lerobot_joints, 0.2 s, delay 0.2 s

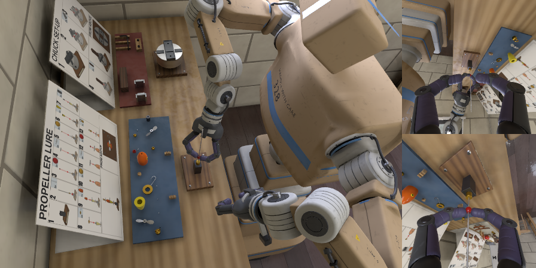R joints 109 0 -99 106 -59 -8 52, 365 59 104, 26 38 -89, -82 57 0, 7, tips 0 -13 130, 0 11 130. L joints 119 68 -83 131 -73 32 2, 316 239 215, 12 -49 -86, 97 24 0, 22, tips 0 20 130, 0 -19 130. Torso joints 445. Base. Camera 507 486 944, -17 -52 -84, -98 20 8
{"right_j1.pos": 108.8, "right_j2.pos": 0.2, "right_j3.pos": -99.0, "right_j4.pos": 106.4, "right_j5.pos": -59.5, "right_j6.pos": -8.4, "right_j7.pos": 52.0, "right_grip.pos": 5, "right_thumb_x.pos": 0.0, "right_thumb_y.pos": -12.6, "right_thumb_z.pos": 129.6, "right_index_x.pos": 0.0, "right_index_y.pos": 10.6, "right_index_z.pos": 130.5, "left_j1.pos": 118.6, "left_j2.pos": 67.6, "left_j3.pos": -82.8, "left_j4.pos": 131.4, "left_j5.pos": -73.4, "left_j6.pos": 32.0, "left_j7.pos": 1.6, "left_grip.pos": 17, "left_thumb_x.pos": 0.0, "left_thumb_y.pos": 19.6, "left_thumb_z.pos": 130.3, "left_index_x.pos": 0.0, "left_index_y.pos": -18.6, "left_index_z.pos": 130.5, "t1.pos": 444.7, "forward.pos": 0.0, "left.pos": 0.0, "turn_left.pos": 0.0}

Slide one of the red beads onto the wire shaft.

{"right_j1.pos": 105.5, "right_j2.pos": -0.1, "right_j3.pos": -101.3, "right_j4.pos": 106.2, "right_j5.pos": -57.8, "right_j6.pos": -12.1, "right_j7.pos": 50.6, "right_grip.pos": 6, "right_thumb_x.pos": 0.0, "right_thumb_y.pos": -13.7, "right_thumb_z.pos": 129.9, "right_index_x.pos": 0.0, "right_index_y.pos": 11.3, "right_index_z.pos": 130.5, "left_j1.pos": 118.6, "left_j2.pos": 67.6, "left_j3.pos": -82.8, "left_j4.pos": 131.4, "left_j5.pos": -73.4, "left_j6.pos": 32.0, "left_j7.pos": 1.6, "left_grip.pos": 17, "left_thumb_x.pos": 0.0, "left_thumb_y.pos": 19.5, "left_thumb_z.pos": 130.3, "left_index_x.pos": 0.0, "left_index_y.pos": -18.5, "left_index_z.pos": 130.5, "t1.pos": 444.8, "forward.pos": 0.0, "left.pos": -0.2, "turn_left.pos": 0.0}
